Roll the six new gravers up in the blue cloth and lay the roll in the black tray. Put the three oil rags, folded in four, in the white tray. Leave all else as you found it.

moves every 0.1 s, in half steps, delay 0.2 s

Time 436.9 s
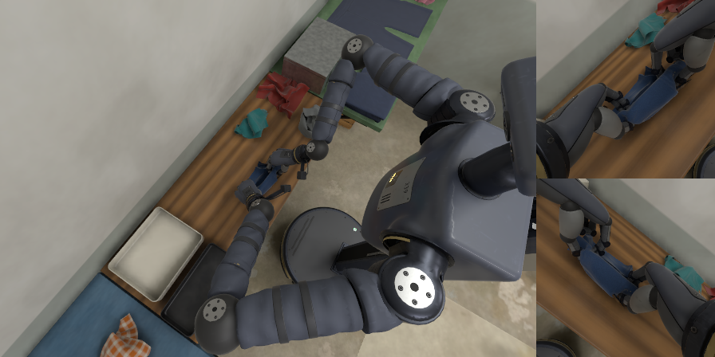C567 R521712341492599485406497534000t516544622i523558624m506556623r490543556l478542551e575623403 L500712319513598512558502419014t516468624i524437625m507440625r490459562l479460556e487623227

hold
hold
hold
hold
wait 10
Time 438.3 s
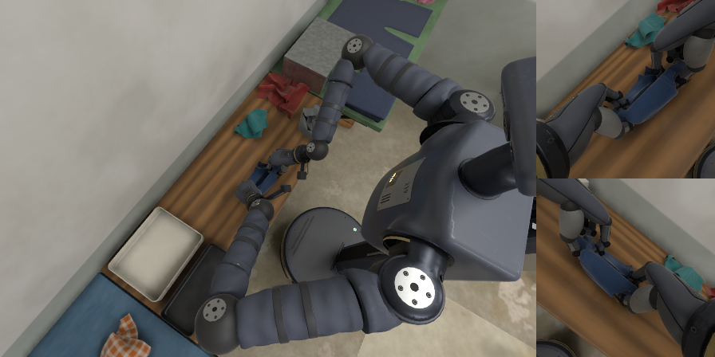C567 R521712341492599485406497534000t516544622i523558624m506556623r490543556l478542551e575623403 L500712319513598512558502419014t516468624i524437625m507440625r490459562l479460556e487623227

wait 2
R500498500 L499502498
R501494502 L499496498499498498500
R499488503498502501500t501514494i499491497m499492497 L499492498
R498484501t500507498i500495499m500496499 L501486497502498499500t500494498
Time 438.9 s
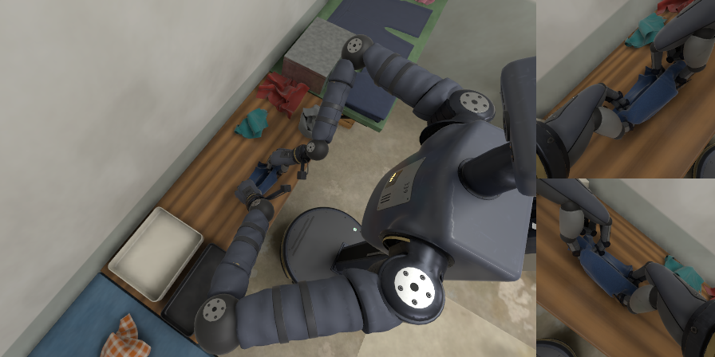C567 R521711341492599485406498534000t516544622i523558624m506555623r490543556l478542551e575623403 L500711319513598512559502419015t516468624i524438625m507440625r490459562l479460556e487623227

R500484500498502501500t500504499i500496499m500497500 L501482497502498499500t500493498i499505499e499488494
R501484502496502502500m500497499 L499482498501498497500t500492498m500504499e498484496
R499484503496504502500t500506498 L500484500503496497500t500491497i499506498r500500499l500499499e499488494
R498484501496504502500i499495499 L502484499503496497500t501489497i499507498m499505498r500500498l500499498
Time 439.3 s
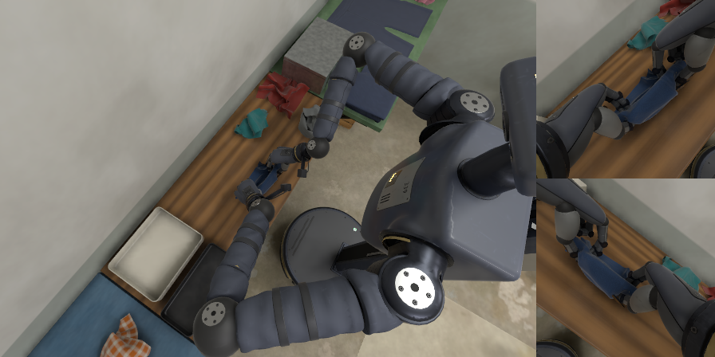C567 R521708341491598483407498536000t517543623i523558625m506555624r490543556l478542551e576621405 L500708319514598513560502420014t516468624i523438626m507439625r490459562l479460556e487621226

R500484500494504502500t500509497i499494498m500495498 L503484497503496497500t501488497m499506498
R501484502494506502500t500511496i499493498m500494498 L503486497503496497500t501487496i499507498m499507497
R499488503t501514494i499492497m499493497 L502488499503496497500t501490497i500505498m500505498l500500499
R498492501498502501500t501517493i498491497m499492496 L500490500t500493498i500505499m500503499r499499499
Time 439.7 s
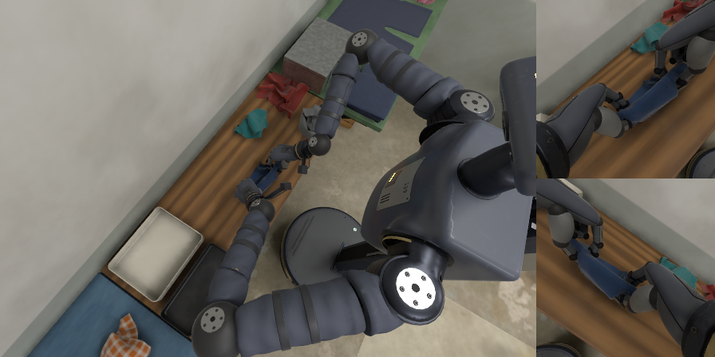C567 R520705341489597480408498540000t516543623i523557625m507555624r490543556l478542551e578620406 L501705318516597516563502422000t516459622i523443624m506445623r490459560l479460554e487620224

Rt501519491i498489496m499491495 Lt501492497m500503499
R502498499t502520491m500490495 Lt501491496i499506498m500504499
Lt501489496i499508498m500504499r500500499
Lt501488495i499508497m500505498l500499499
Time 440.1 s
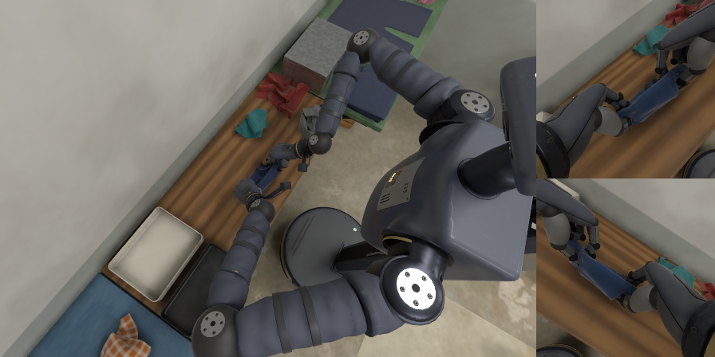C567 R520703341488597479409498541000t516543623i523557625m506554624r490543556l478542551e579620406 L501703318517597517564502423000t516458622i523444624m506447623r490458559l478460553e487619223

Lt501487495i498508497r500500499
Rm498490495 L502500499501498497500t501485494i498509496m499506497r500499499
Lt501484494i498509497r500499499l501500499
L500500500500500500500t502483493m499507497r500499498
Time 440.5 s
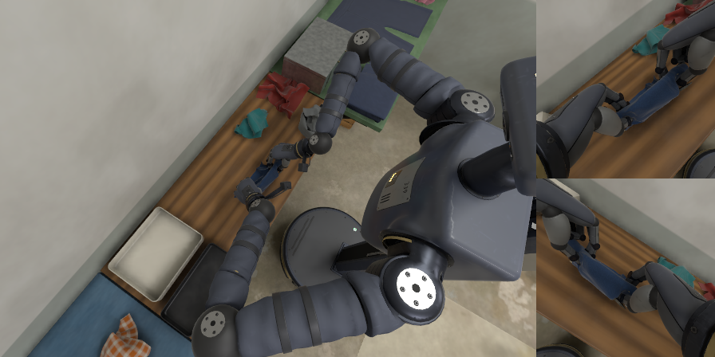C567 R520703341488597479409498541000t517543623i524557625m507555624r490543556l478542551e579620406 L501704318518597517564502423000t516458622i523445624m506448623r490458558l478459553e487619223

Lt502483492i498510496l500500499
R500500500 L500498500t502482492i498511496m500507497
hold
Lm500507496
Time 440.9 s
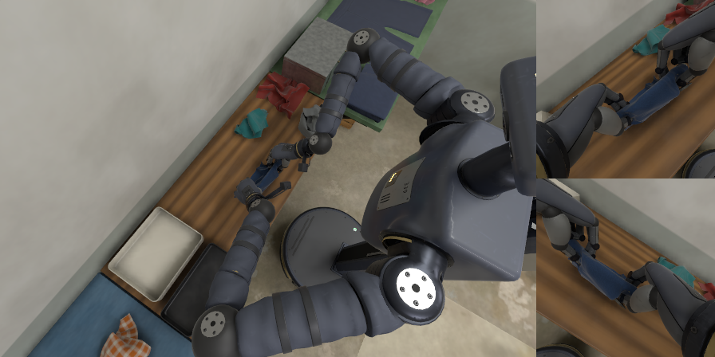C567 R520704341488597479409498541000t517543623i524557625m506554624r490543556l478542551e579620406 L501703318518597517564502423000t516458622i523445625m505448623r490457556l478459551e487619223

hold
Lm500508496
hold
hold
